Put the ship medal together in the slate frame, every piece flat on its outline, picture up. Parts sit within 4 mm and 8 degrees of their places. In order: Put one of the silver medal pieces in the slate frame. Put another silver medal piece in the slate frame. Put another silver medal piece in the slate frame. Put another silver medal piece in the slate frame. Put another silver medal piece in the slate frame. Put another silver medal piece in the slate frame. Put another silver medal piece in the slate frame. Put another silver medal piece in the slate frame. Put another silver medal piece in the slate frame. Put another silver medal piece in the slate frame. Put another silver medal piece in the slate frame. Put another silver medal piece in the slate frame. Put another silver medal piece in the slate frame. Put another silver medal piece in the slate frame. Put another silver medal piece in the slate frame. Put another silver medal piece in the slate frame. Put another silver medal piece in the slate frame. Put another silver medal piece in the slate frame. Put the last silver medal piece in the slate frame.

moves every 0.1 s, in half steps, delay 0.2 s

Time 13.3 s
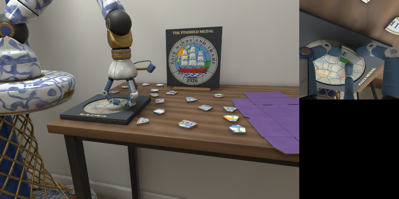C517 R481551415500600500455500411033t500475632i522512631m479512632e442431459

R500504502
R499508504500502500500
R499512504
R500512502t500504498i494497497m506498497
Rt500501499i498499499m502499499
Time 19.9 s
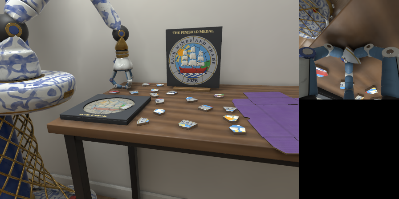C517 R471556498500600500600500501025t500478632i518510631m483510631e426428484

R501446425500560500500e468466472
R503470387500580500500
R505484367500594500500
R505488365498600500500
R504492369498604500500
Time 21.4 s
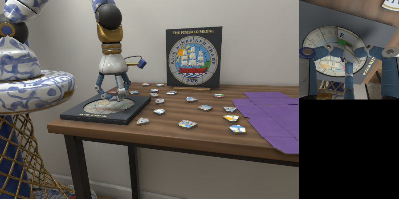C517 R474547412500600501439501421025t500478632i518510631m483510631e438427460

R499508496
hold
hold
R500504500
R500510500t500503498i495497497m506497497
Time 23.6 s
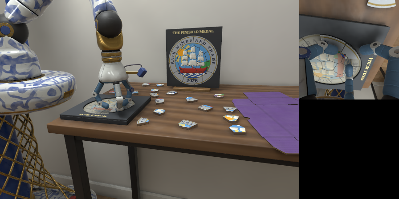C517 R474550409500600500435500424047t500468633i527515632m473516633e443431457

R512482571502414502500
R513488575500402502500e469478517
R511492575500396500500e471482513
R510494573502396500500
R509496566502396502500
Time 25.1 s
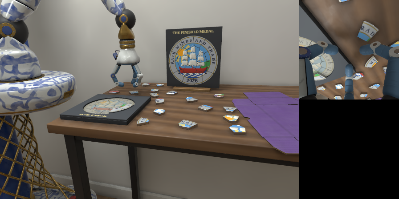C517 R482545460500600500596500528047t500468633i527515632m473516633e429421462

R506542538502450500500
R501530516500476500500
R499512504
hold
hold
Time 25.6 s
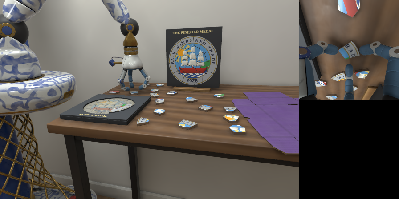C517 R483552472500600500570500571048t500468633i527515632m473516633e434425465

hold
R500498500
hold
R500498500
R500498500
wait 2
R502512498500502500500
R502524498
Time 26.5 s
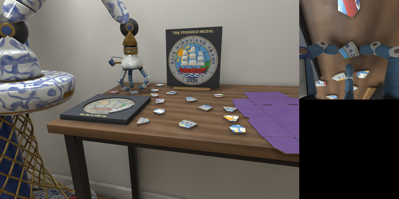C517 R483552472500600500571500571048t500468633i527515632m473516633e434425465

R502528498500502500500
R498524500
R498514500
hold
hold
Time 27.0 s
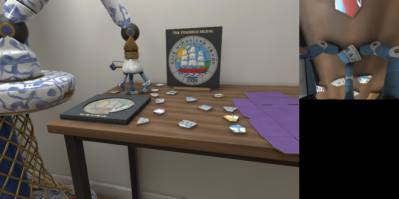C517 R484557471500600500572500569047t500468633i527515632m473516633e437428465

Rt500502500i498499501m502499501
Rt500505500i496498501m504498501
hold
Ri496498500m504497500
Rt500506500i496498500m504497500
Ri496498500m504497500
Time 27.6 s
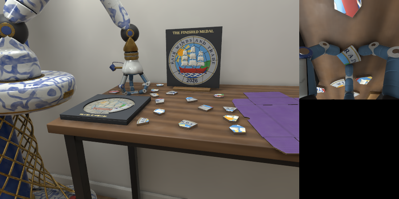C517 R484557472500600500572500569041t500472633i525514632m475515632e438428465

Rt500501499i499499499m501499499
Rt500502498i495497497m505497497
Rt500505496i492495495m508495495
Rt500506497i491495496m509495496
R500500500
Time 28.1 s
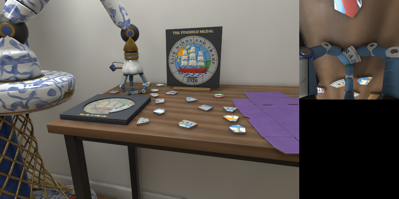C517 R484557471500600500572500569036t500474632i522513632m478513632e438428465

hold
Rt500503498i496498498m505497498
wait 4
R500502500
hold
hold
R500488500t500505498i493496497m507496497
R500472498500504500500t500506497m508495496
R500450486500526500500
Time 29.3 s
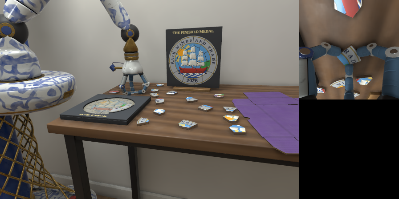C517 R484557471500600500572500569035t500474632i522512631m478513632e438428465

R499436469500552500500t500505498i494497497m506496497
R498448441500578500500t500506498i493496497m507495497
R498470415500598500500i493496496m507495496
R498488404500606500500t500506497
R498494406498606500500
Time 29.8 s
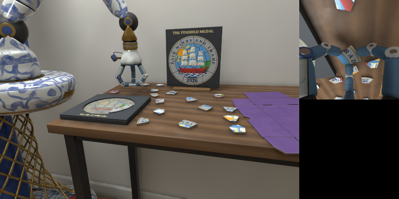C517 R484546465500600500591500542035t500474632i522512632m478513632e431422463

R497498408498606500500e511506498
R497502408498606500500
R499506402498602500500
R499512400498594500500
R499524425498568498500
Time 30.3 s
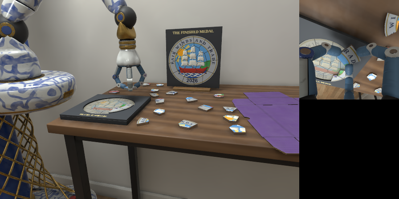C517 R483545441500600501586500449035t500474632i522512631m478513632e432422460

R497534459498538500500
R496526485
hold
hold
R500498502500500498500
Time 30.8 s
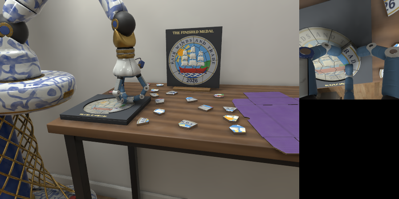C517 R483551425499600500549500413035t500474632i522512631m478513632e439428456

hold
R500498500500500500500
hold
R500500500
hold
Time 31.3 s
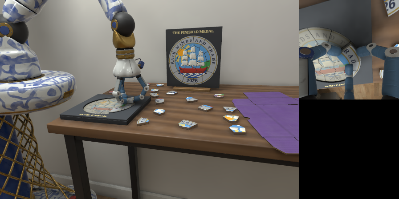C517 R483551425500600500549500413035t500474632i522512631m478513632e439427456

R500502500
R500504498
R500506498
R498504498t500505498i495497498m506495497
R498502500t500502499i498499499m502498499
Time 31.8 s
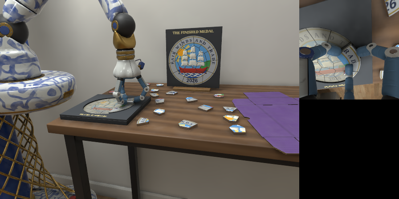C517 R483552425500600500549500413035t500474632i522512631m478513632e440428456

R500500500t500499500i501500500m499500500
Rt500499500i501501500m499501500
Rt500498500i501501500m498501500
Rt500497500i502501500m498502500
Rt500495500i504502500m496503500
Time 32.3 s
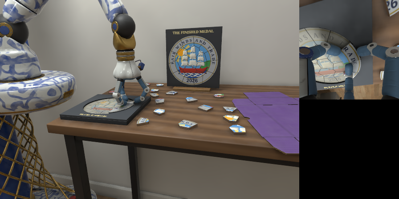C517 R483552424500600500549500413037t500473633i523513632m477513632e440428455

Ri504502500
Rt500498500m497502501
Ri502502501
hold
Rm498501501
hold
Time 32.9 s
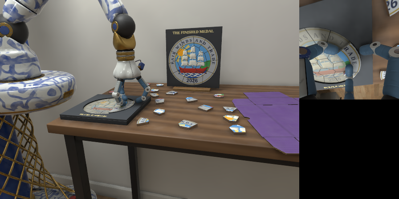C517 R483552424500600500549500413047t500468633i527516633m473516632e440428455

hold
R517494505483500491500
R531488507470500483500m498500501
R527496509476498486500m499500500
R510510502m500499500
R503512492498500498500m501500500
R502506490
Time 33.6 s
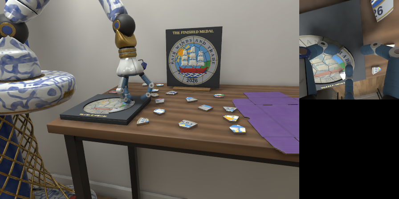C517 R487551425508599487549485414048t500468633i528516633m472516633e438428463

R501500492
R501500496
R500500502
R499500508
hold
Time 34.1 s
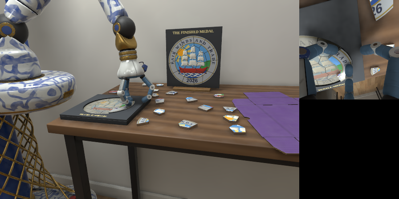C517 R488553424509599486549483414048t500467633i528516633m473516632e439429463

Rm499500500
hold
hold
R500484500
R508468501500498500500
R537464508502488502500
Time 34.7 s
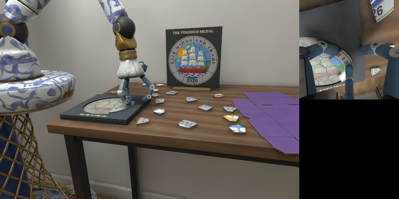C517 R488553425509599486549483414048t500468633i528516633m472516632e439429463

R572470516505474505500
R601482524507458507500
R617490526509448508500e550548478
R625496530509442508500e561566474
R627502530509440510500
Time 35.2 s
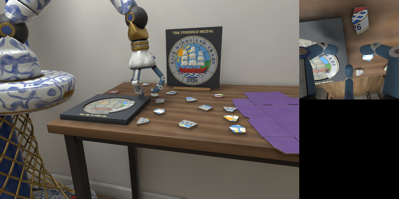C517 R501545428508599490563487424048t500468633i528516633m472516632e441431462

R627510530509444510500
R619518529507450509500
R586534521505464505500
R547546512504478501500
R519534505
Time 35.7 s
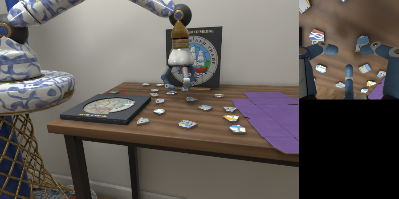C517 R532546436501600499593499463048t500468633i528516633m472516632e458454454

hold
hold
R500498500500500500500
hold
hold
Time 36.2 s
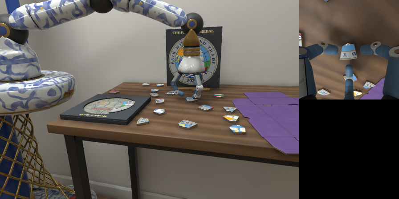C517 R539552437500600500596500472048t500468633i528516633m472516632e462465451

R499504496
R499508492
R499514492
R499518496
R498520500
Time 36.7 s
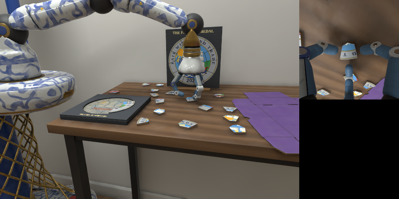C517 R539553436500600500596500472048t500468633i528516633m472516632e463466450

R500520500
R500512500
hold
hold
Rt500502501i498499501m503499501
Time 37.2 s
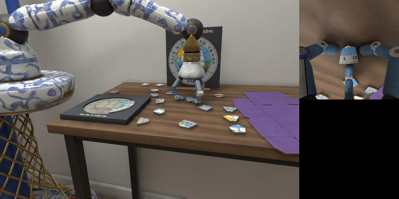C517 R539557436500600500596500472048t500468632i527516632m472516632e463468450

Rt500504501i496498501m505498501
Rt500504500
Ri496498500m504497500
Rt500506500i496498500m504497500
Rm504497500
Ri496498500m504498500
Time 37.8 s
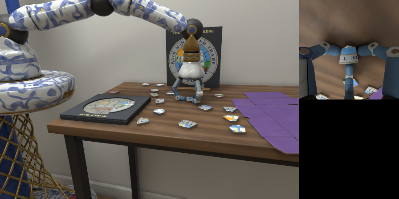C517 R539557436500600500596500472038t500472632i523514632m477514632e463468450

Rt500498500i500500501m500499500
Rt500501498i497498498m504498498
Rt500504497i493496496m507496496
Rt500506497i492495496m509495495
Rm508496496
Rm507496497
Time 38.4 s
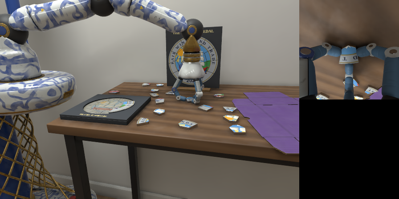C517 R539557436500600500596500472032t500475631i521512631m480512631e463468450

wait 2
R500490500
R496474499500498500500
R484448499500480500500
R462434498500456500500
R424446495500428500500
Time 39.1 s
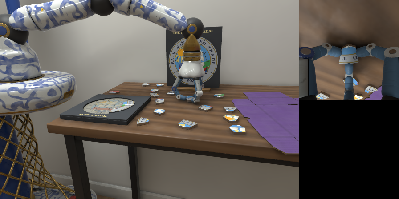C517 R538555436500600500596500472031t500475632i520512631m480511632e463466450

R391468496500408502500
R377484497502396502500e436392493
R379492495502394502500
R379498495502392502500
R379502495499394504500
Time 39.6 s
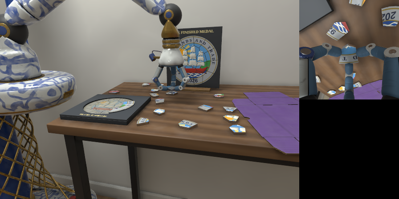C517 R518545435501600500593499537031t500475632i520512631m480511632e450439450

R375508497499398504500
R379514495500410502500
R413526497502438502500
R454534498502468502500
R484526499499488504500
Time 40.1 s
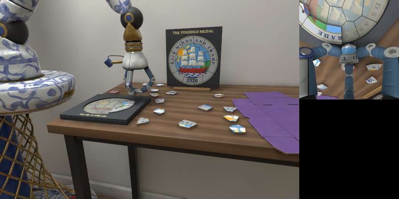C517 R487546434501600500528500596031t500475632i520512631m480511632e434422442

hold
hold
hold
R502502498
R505502497t500505498i494495496m506495496
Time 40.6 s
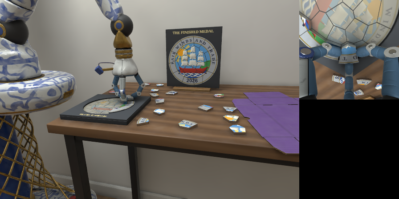C517 R481551434500600500513500599031t500475632i520512631m480511632e434422440

R505502497
R502502498t500504498i495496497m505496497
R500502500t500501499i498499499m502499499
Rt500500499i500501500m500501500
Rt500499500i501501500m499501500
